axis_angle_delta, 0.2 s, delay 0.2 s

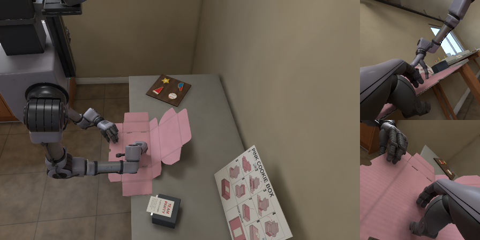R 328 -35 18, 9 -1 -100, 27 96 2, 42, tips 15 18 124, 23 75 125, 5 75 126, -11 40 66, -27 38 60. L 198 98 -2, 35 -71 -61, -47 43 -77, 42, tips 15 -18 124, 23 -75 125, 5 -75 125, -11 -40 66, -27 -38 59. Base. Camera 266 -819 1252, 22 61 -76, 97 -24 8

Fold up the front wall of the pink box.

right position: -0.4 0.0 -1.2; rotation: 0.85 -0.05 0.53 1.0; gripper: 4.0; thumb: -0.1 0.1 0.1; index: 0.0 0.0 0.1; middle: 0.0 0.1 0.0; ring: 0.0 0.0 0.1; little: 0.0 0.0 0.0
left position: 0.8 -0.6 0.2; rotation: 0.63 0.73 -0.27 0.2; gripper: 4.2; thumb: 0.0 0.0 0.0; index: 0.0 -0.1 0.0; middle: 0.0 0.0 0.0; ring: 0.0 0.0 -0.1; little: 0.0 0.0 0.0
base: 0.0 0.0 0.0
